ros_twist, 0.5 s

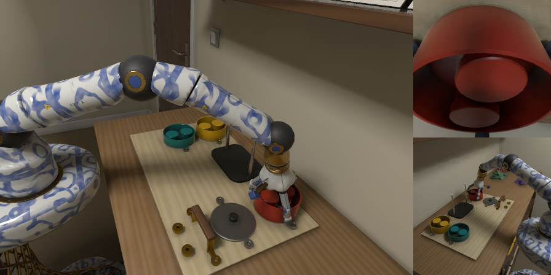R 683 -271 49, 29 7 -95, 26 95 15, 132, tips 0 -74 147, 63 37 147, -64 37 146. Base. Camera 242 -639 589, 39 74 -54, 90 -44 5

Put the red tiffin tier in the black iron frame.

twist: {linear: {x: 0.001, y: 0.001, z: 0.024}, angular: {x: 0.00, y: 0.00, z: 0.00}}
gripper: {position: 0.112}
thumb: {thumb_x: 0.000, thumb_y: 0.035, thumb_z: 0.006}
index: {index_x: -0.047, index_y: -0.028, index_z: 0.004}
middle: {middle_x: 0.043, middle_y: -0.025, middle_z: 0.004}
cmd_vel: {linear: {x: 0.000, y: 0.000}, angular: {z: 0.000}}
